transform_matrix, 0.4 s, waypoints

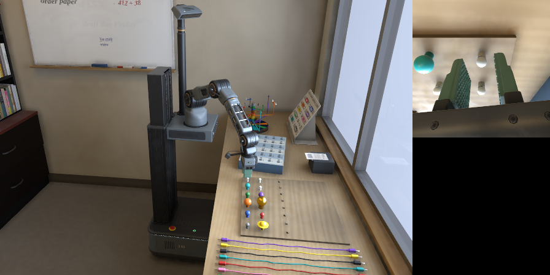R 407 -453 57, 0 0 -100, -23 97 0, 32. Base. Camera 423 -1931 896, -14 90 -40, 99 15 1
matrix: -0.974 -0.226 -0.004 0.407 -0.226 0.974 0.004 -0.453 0.003 0.004 -1.000 0.057; gripper: 0.032
base: 0.000 0.000 0.000

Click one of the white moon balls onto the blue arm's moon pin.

matrix: -0.974 -0.227 -0.001 0.406 -0.227 0.974 -0.001 -0.453 0.002 -0.001 -1.000 0.026
